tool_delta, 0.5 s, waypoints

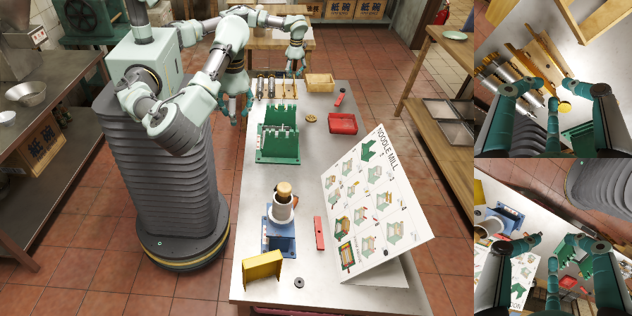R -21 512 723, 0 100 0, 9 0 100, 44, tips 0 -30 147, 26 15 147, -26 15 147. L 268 737 1399, 0 100 0, 98 0 -19, 34, tips 0 25 146, 22 -13 146, -22 -12 146. Base. Camera 853, -2 69 72, 100 3 0

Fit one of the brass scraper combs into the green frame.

R500500500500500500501t500500500i501500500m499500500 L513513504499500488500t500500500i500500500m500500500 B500500500
